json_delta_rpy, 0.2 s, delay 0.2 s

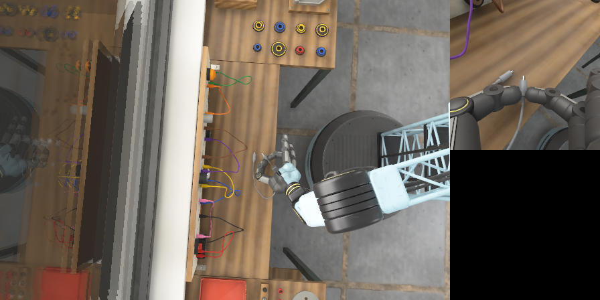R 625 22 38, 41 -62 -67, -76 -63 11, 4, tips 0 -17 158, 30 103 173, 0 10 161, -30 99 175. Base. Camera 792 120 1467, 0 -9 -100, -100 -3 1

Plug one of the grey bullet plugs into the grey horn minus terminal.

{"arm": {"position": {"x": 2.2, "y": -1.3, "z": 15.3}, "rotation": {"roll": -1.7, "pitch": -2.1, "yaw": 1.3}, "grip": 0.00}}
